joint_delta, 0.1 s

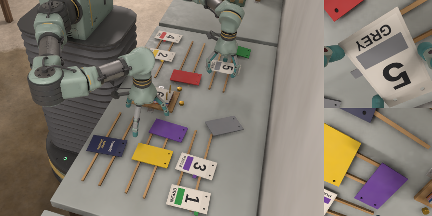R joints 93 67 -94 119 -124 106 108, 411 -342 105, 1 0 -100, -1 100 0, 142, tips 0 -82 147, 71 41 147, -71 41 146. L joints 86 6 -83 55 -134 113 102, 618 38 91, 0 0 -100, -1 100 0, 97, tips 0 63 146, 47 -27 147, -45 -27 147. Torso joints 270. Base. Camera 717 -1149 968, -21 69 -69, 95 30 2

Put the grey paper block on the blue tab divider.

R493459498459502490475483t500512500i489494500m511494500 L500500500499500500499497t500498500i499502500m500501500 B500500500
